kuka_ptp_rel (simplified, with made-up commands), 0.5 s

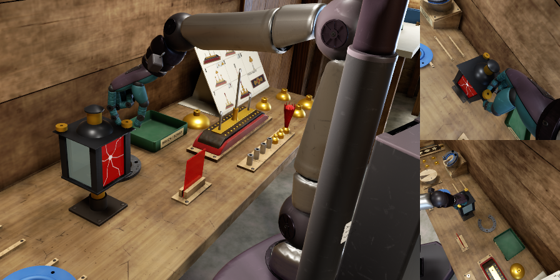R joints 14 2 23 101 24 48 -43, 483 138 234, -1 0 -100, 76 65 -1, 16, tips 12 25 124, 17 67 126, 7 44 64, -10 43 56, -22 42 52. Torso joints 576. Camera -295 596 665, 65 -60 -46, -64 -76 8

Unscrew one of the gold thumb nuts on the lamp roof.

PTP_REL {A1 -4.00, A2 -0.69, A3 8.11, A4 0.64, A5 -40.99, A6 3.03, A7 70.08}
GRIP(19.3)
SET_thumb({thumb_x 1.6, thumb_y 1.0, thumb_z 0.9})
SET_index({index_x -1.1, index_y -0.5, index_z 0.1})
SET_middle({middle_x -1.0, middle_y -0.1, middle_z 6.2})
SET_ring({ring_x 0.2, ring_y -0.9, ring_z 7.1})
SET_little({little_x 0.6, little_y -1.3, little_z 5.3})
